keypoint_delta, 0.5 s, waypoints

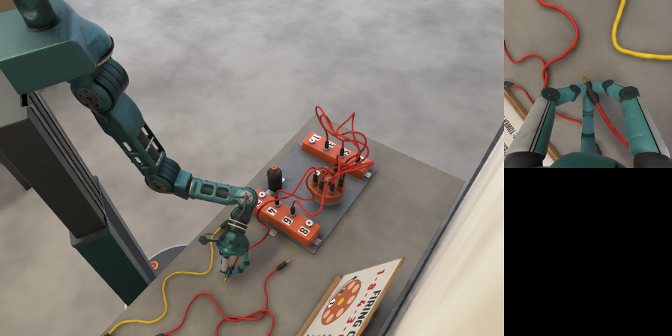R -157 1133 523, -18 90 -39, 38 43 82, 12, tips 0 -12 153, 15 9 152, -12 7 150. Base. Camera 1180, -6 77 64, 100 8 0

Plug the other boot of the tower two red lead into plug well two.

R472428550602529578600500559t500507497i481489488m517490489
